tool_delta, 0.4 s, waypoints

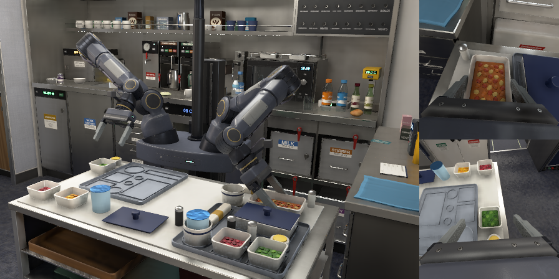R -358 376 1339, -31 74 -59, -89 0 46, 110. L 207 453 1011, 64 71 -30, -43 0 -90, 95. Base. Camera 491, 1 26 96, 100 -2 0

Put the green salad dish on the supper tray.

R500500500 L521500478500500500492
